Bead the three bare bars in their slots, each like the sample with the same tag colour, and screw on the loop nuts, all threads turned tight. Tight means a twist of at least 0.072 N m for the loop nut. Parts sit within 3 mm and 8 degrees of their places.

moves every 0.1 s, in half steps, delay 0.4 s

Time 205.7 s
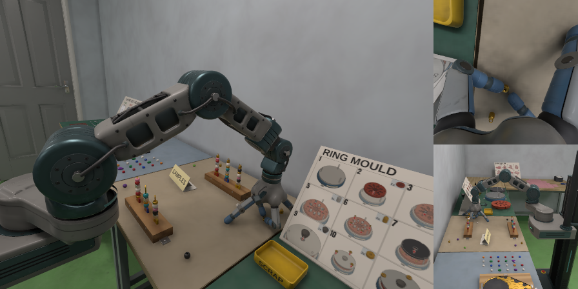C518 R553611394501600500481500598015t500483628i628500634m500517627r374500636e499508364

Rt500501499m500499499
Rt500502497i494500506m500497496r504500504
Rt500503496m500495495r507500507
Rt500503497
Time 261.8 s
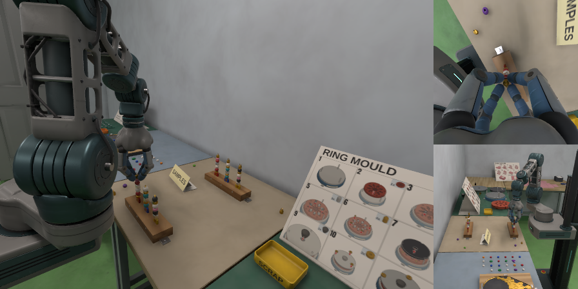C518 R447577401500600500597500475017t500482657i518500657m500518657r482500657e447472340

R500500500498380500500
R500500500500380500500
R500500500500380500500
R500500502500382498500e498500502
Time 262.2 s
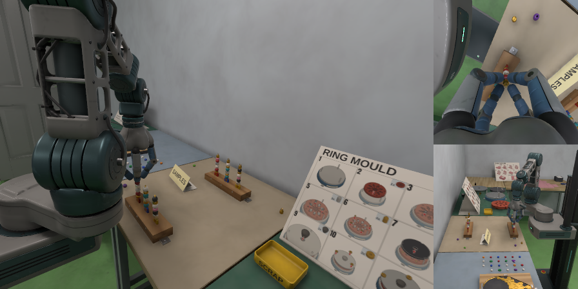C518 R447577401500600500587500550018t500482657i518500657m500519658r482500657e449472341

R500500500500382498500
R500500498500380500500
R500500502498380500500e498500502
R500500502498380498500
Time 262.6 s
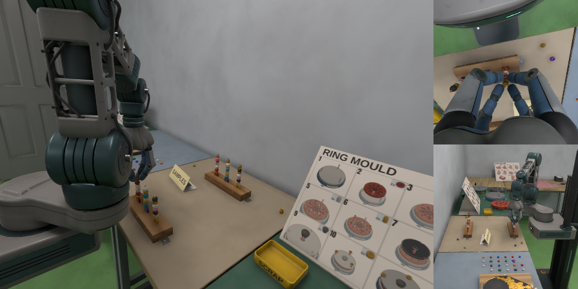C518 R447577401500600500516500599018t500482657i518500657m500519658r482500657e451472341

R498498498500380498500
R502500500500380500500e496498498
R502502500500382500500
R498500498500382500500
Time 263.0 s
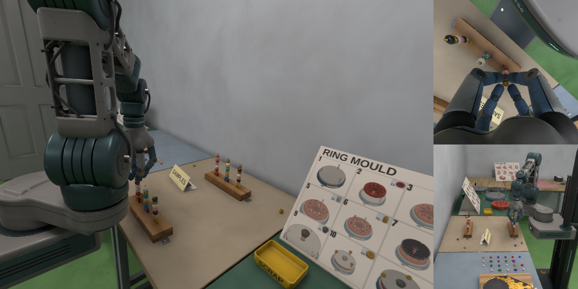C518 R447577401500600500426500568018t500482657i518500657m500519658r482500657e450472341

R500500500500380498500e500500500
R500500502500380498500i501500500
R498498498500380500500
R500500500500380500500
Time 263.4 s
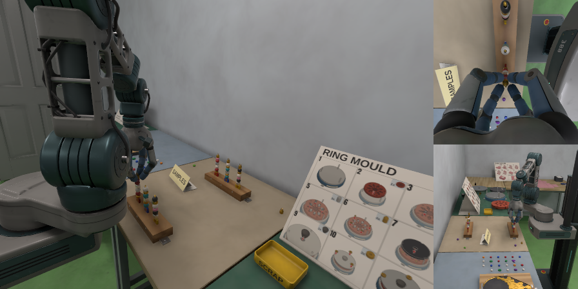C518 R447577401500600500400500497018t500482657i518500657m500519658r482500657e450472341

R502500500500388500500
R500500500500430498500
R500500500500474498500
hold
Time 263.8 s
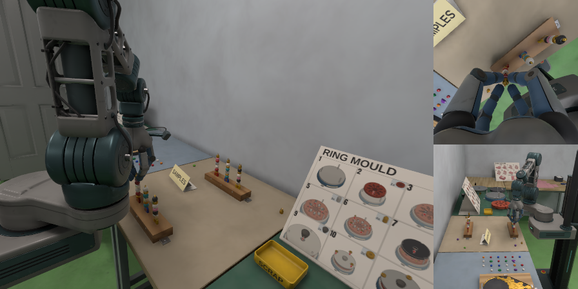C518 R447577401500600500439500421018t500482657i519500657m500519658r482500657e451472341

hold
Rt500504500i496500500m500495500r505500500
R500500500500502500500
Rt500505500i496500500m500495500r505500500
